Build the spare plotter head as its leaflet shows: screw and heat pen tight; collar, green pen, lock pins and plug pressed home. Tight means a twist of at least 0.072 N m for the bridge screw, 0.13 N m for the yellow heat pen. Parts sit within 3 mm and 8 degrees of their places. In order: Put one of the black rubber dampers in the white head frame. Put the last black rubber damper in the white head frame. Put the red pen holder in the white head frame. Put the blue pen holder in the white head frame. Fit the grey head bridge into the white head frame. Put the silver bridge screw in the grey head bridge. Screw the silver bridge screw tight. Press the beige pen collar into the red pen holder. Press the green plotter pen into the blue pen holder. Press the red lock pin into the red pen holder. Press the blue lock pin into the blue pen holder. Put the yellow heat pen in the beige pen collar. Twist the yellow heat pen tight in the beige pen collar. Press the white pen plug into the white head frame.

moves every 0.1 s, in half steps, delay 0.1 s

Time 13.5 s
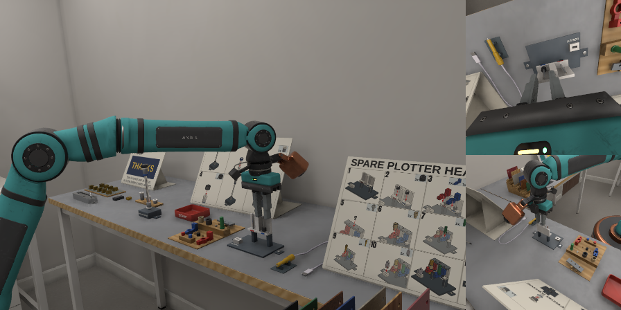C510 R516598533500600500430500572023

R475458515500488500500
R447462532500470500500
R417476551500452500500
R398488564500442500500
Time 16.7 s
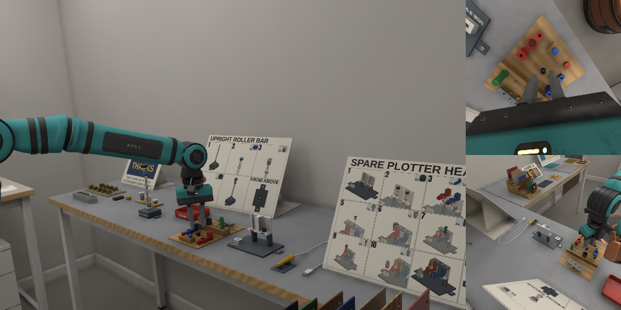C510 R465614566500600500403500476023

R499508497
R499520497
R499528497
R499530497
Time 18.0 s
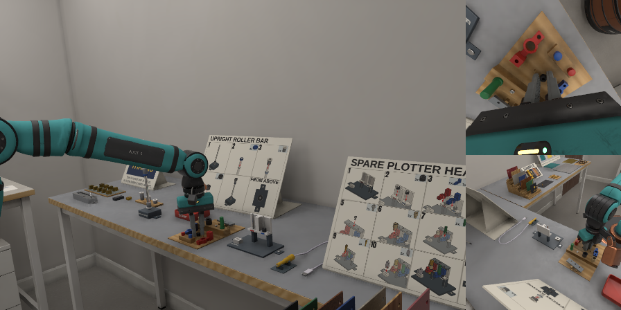C510 R465621565500600500403500476012

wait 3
R500478500
R500454500
R498422499
R499400497
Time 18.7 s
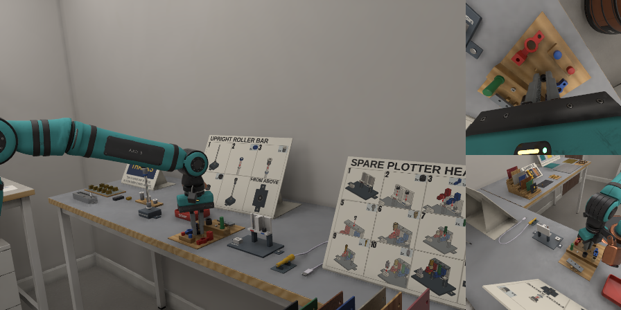C510 R465618566500600500403500476012

R508386493
R523384485500504500500
R548404470500528500500
R572432457500554500500
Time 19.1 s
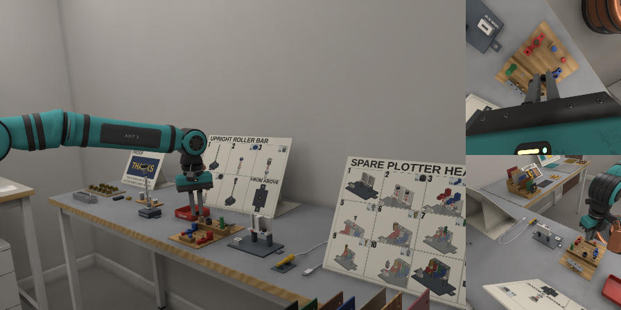C510 R466600565500600500403500476012

R593464445500572500500
R604486441500576500500
R606496438501574498500
R603498439499572497500
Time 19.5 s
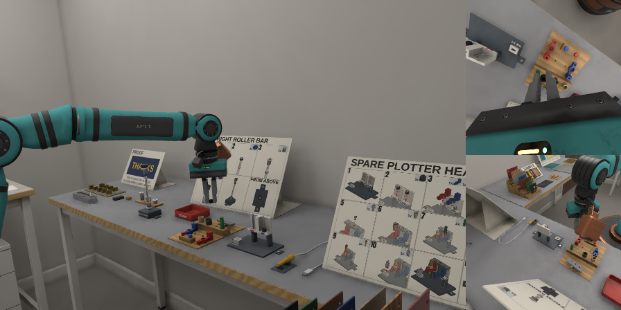C510 R483592556499600500401499517012

R595498442499566497500
R587498449498562499500
R572500457498556499500
R559500466498552499500
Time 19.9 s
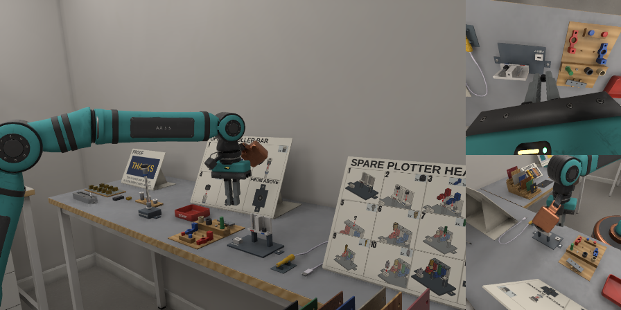C510 R497592547500600501413500550012

R544502473498538499500
R535504479501524498500
R526510484
R516514490500504500500
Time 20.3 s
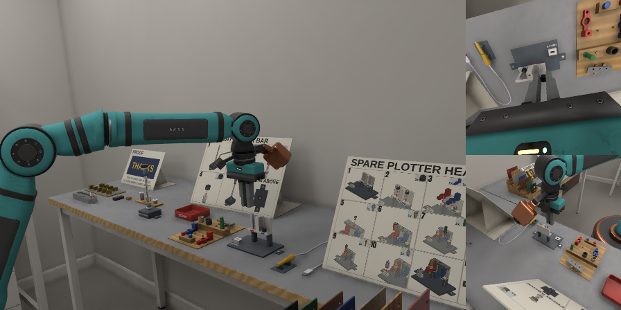C510 R507593541500600500429500571012

R507512495
R501508498
hold
R497500501
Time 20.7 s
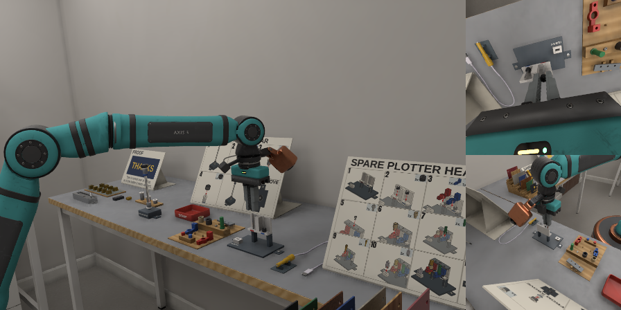C510 R509595540500600500430500571012

R497500501
hold
hold
hold
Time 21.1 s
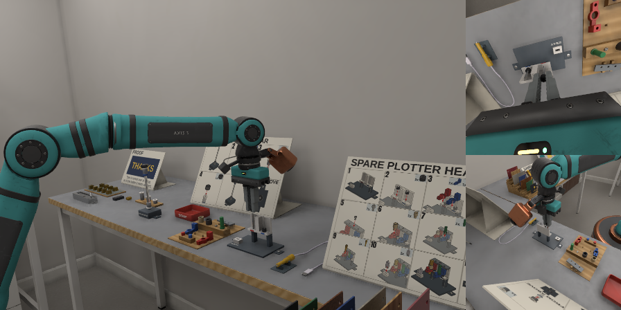C510 R509595540500600500430500571012

hold
hold
R497496501
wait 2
R497502501
R497508501
R497510501
R497508501
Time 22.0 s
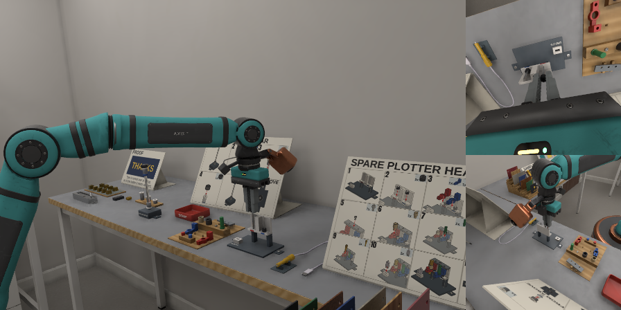C510 R509596540500600500430500571012

R497504501
R497504501
R498504499
R498504499
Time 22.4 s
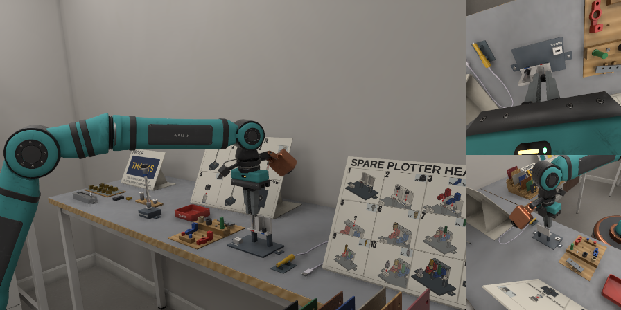C510 R509598540500600500430500571012

hold
hold
R497498501
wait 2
R498498499501500498520
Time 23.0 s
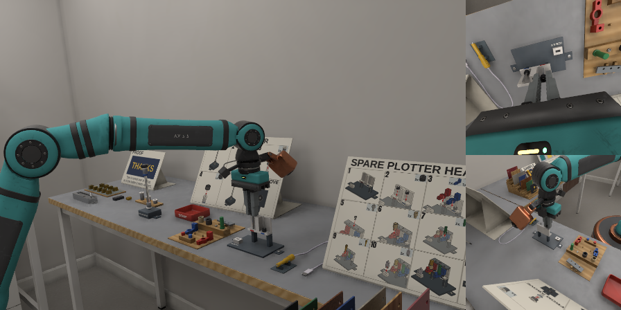C510 R509598540500600500430500571012

hold
hold
hold
R496486503
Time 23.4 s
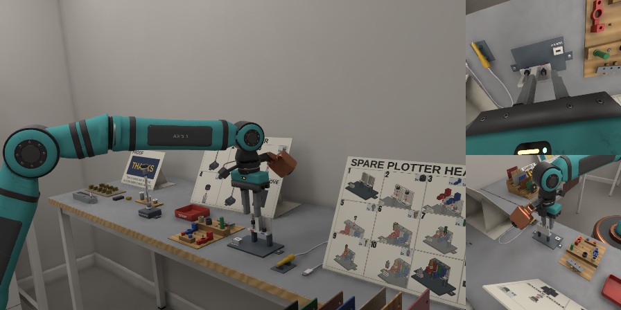C510 R509598540500600500430500571032

R492468503
R471458508500504500500
R437462516500508500500
R401476525500512500500
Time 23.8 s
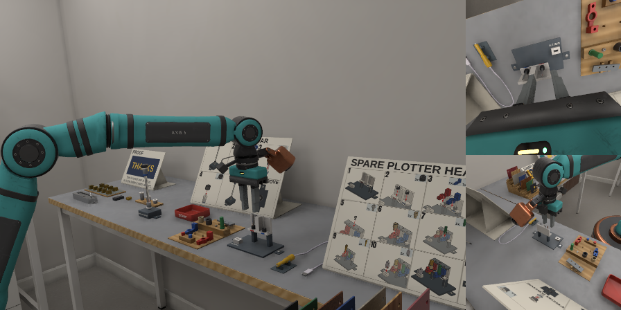C510 R507594541500600500431500572032

R381488531498514499500
R375498533500518500500
R377508534500520500500
R389526528500518500500
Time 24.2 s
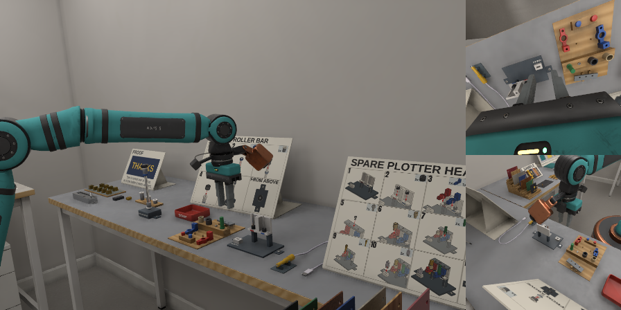C510 R487593546501600500438501578032

R406544523500512500500
R430560517
R455568511
R474564507
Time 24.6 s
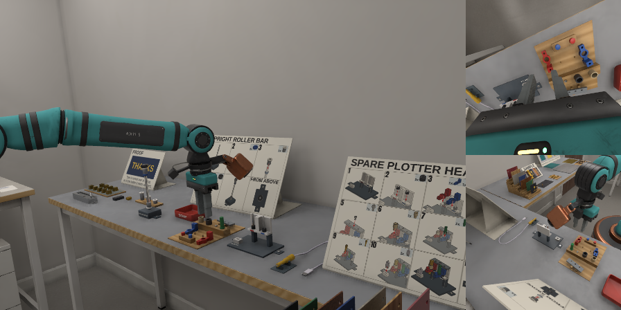C510 R472601550501600500443501582032

R488558503
R494546499
R496534498
R498522499
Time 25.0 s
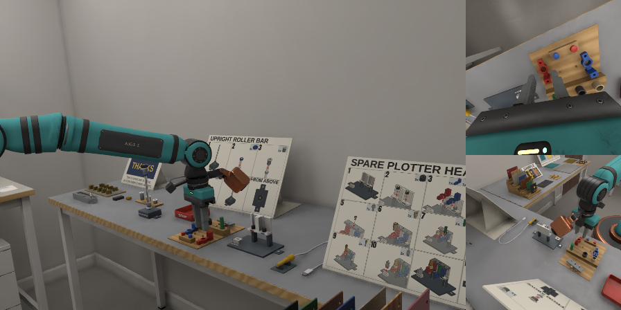C510 R470611551501600500443500582032

R498514499
R498508499
hold
R498500499
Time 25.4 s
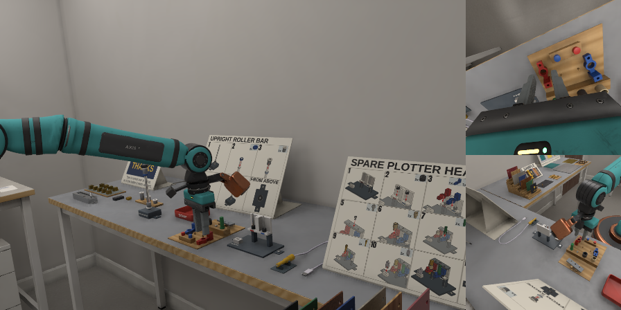C510 R470613551501600500443500582032

hold
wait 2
R498510499
R498520499
R498530499
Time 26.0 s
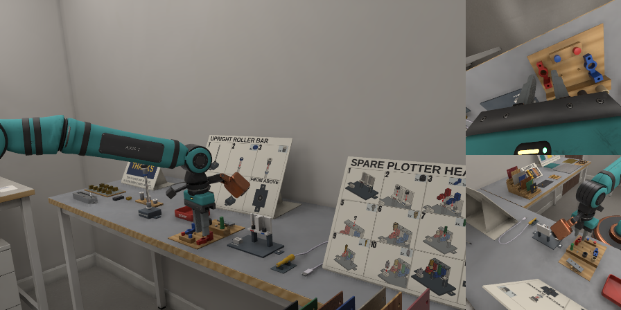C510 R470615551501600500443500582032

R500530500
R498524499
R498518499
R498510499
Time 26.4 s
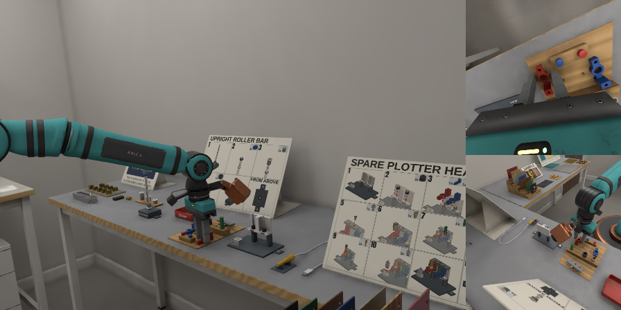C510 R470620551501600500443500582032

hold
hold
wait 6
R499496497500500500468
hold
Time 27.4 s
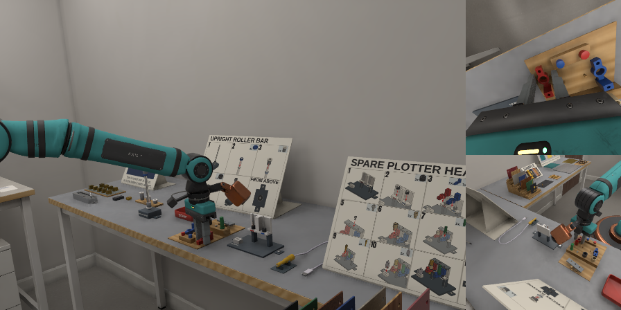C510 R470621551501600500443500582032

hold
R500498500
hold
hold
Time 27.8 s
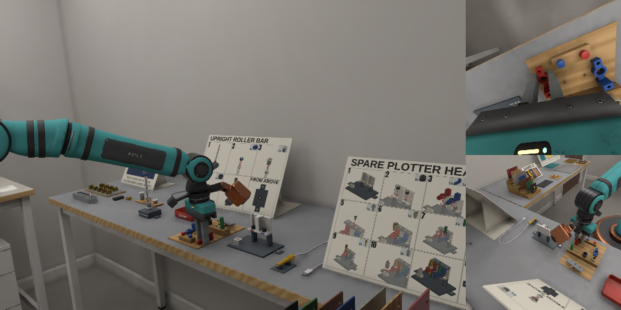C510 R470621551501600500443500582020

R498498499
R498494499
R498476499
R498450499
R498416499
